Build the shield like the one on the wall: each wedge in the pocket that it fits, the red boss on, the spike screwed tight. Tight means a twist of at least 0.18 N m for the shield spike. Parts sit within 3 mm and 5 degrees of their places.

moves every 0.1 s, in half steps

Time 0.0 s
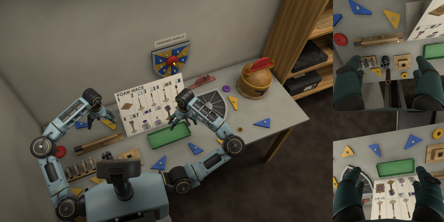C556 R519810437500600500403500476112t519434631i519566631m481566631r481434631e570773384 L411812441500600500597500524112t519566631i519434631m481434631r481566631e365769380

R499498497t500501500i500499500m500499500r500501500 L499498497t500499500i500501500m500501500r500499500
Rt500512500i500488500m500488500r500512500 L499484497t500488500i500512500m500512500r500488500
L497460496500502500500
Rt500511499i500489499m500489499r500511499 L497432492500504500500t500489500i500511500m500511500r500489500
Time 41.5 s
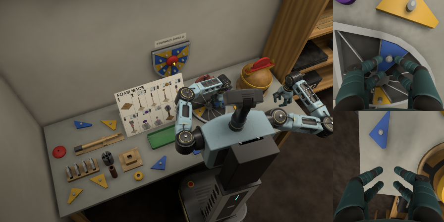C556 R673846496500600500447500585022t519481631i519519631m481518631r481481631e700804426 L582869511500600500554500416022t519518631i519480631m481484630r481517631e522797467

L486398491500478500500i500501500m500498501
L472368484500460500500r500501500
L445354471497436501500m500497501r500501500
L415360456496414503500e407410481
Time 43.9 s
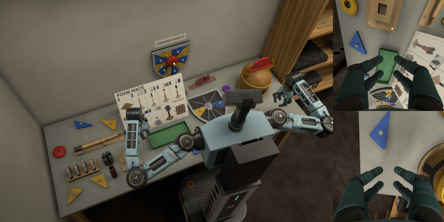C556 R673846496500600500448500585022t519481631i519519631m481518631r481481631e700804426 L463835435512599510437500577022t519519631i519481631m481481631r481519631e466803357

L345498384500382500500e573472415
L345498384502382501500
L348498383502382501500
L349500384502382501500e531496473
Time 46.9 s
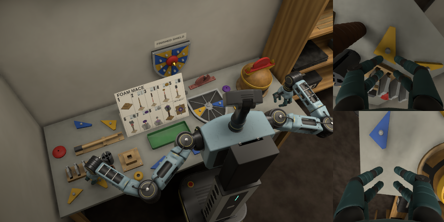C556 R673846496500600500447500585022t519481631i519519631m481518631r481481631e700805426 L401864386481598512447500415022t519519631i519481631m481481631r481519631e479804345

L499540506500496500500
L500544504e497514505
L501538503
L502528501
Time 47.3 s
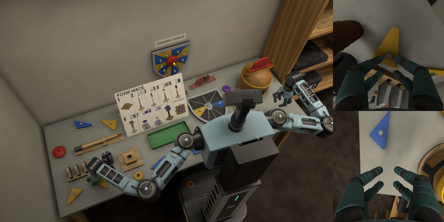C556 R673846496500600500447500585022t519481631i519519631m481518631r481481631e700805426 L400869387481598511448500415022t519519631i519481631m481481631r481519631e478806346

hold
hold
L500502500
Lt500495500i500504500m500504500r500496500
hold
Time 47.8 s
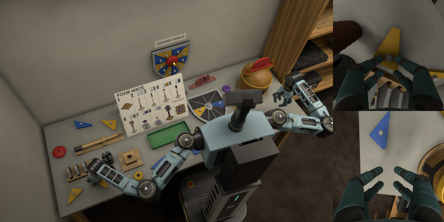C556 R673846496500600500447500585022t519481631i519519631m481518631r481481631e700805426 L400871387481598512448500415020t519518631i519482631m481482631r481518631e478806346

Lt500495500i500504500m500504500r500496500
Lt500499500
Lt500499500m500502500r500498500
Lt500498499i500502499
hold
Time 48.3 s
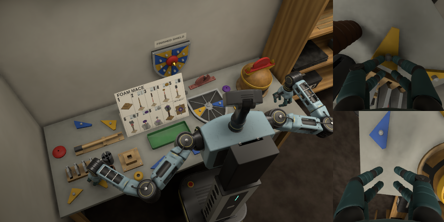C556 R673846496500600500447500585022t519481631i519519631m481518631r481481631e700805426 L400871387481598511448500415013t519514631i519485631m481486631r481514631e478806346

Li500503499m500501499r500499499
Lt500499500
Lm500501500r500499500
hold
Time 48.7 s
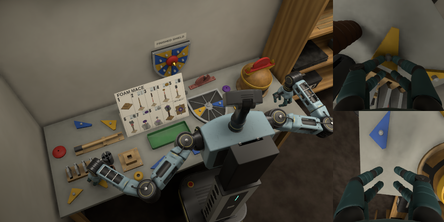C556 R673846496500600500447500585022t519481631i519519631m481518631r481481631e700805426 L400871387481598512448500415013t519514631i519486631m481487630r481513630e478806346

hold
L501472498
L501438498500504500500
L500394500500512500500e504478493
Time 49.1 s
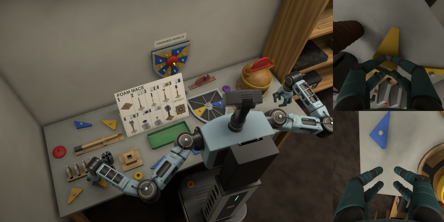C556 R673846496500600500447500585022t519481631i519519631m481518631r481481631e700805426 L400866386481598512447500415013t519514631i519486631m481487631r481513631e478805345

L501360503500522500500e497472496
L498336513500532500500e487466505
L498328528500540500500e472462517
L495338560500544500500e454464535
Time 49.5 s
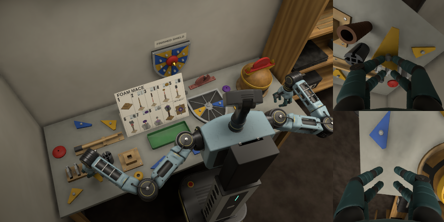C556 R673846496500600500447500585022t519481631i519519631m481518631r481481631e700804426 L400842389483598515434500425012t519514631i519486631m481487631r481512631e477800345

L496362596500546500500
L504404633500546500500
L518442660500546500500
L538472672500544500500e443486570
